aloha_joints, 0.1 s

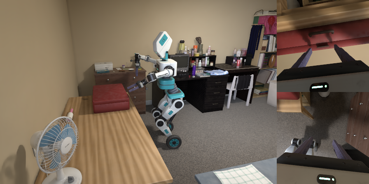R joints 102 61 -82 118 -79 102 -123, 396 -266 192, 7 0 -100, 2 -100 0, 88. L joints 91 43 -118 135 5 -96 -66, 519 194 130, 92 14 -35, -15 99 0, 100. Torso joints 259. Base. Camera 551 2125 783, -7 -94 -34, -100 8 -2
[1.592, 0.746, -2.066, 2.360, 0.082, -1.669, -1.156, 0.78, 1.788, 1.071, -1.426, 2.056, -1.376, 1.780, -2.150, 0.69, 0.259, 0.000, 0.000, 0.000]

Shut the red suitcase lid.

[1.655, 0.776, -1.971, 2.402, 0.324, -1.630, -1.224, 0.78, 1.788, 1.071, -1.426, 2.056, -1.376, 1.780, -2.150, 0.69, 0.259, 0.000, 0.000, 0.000]
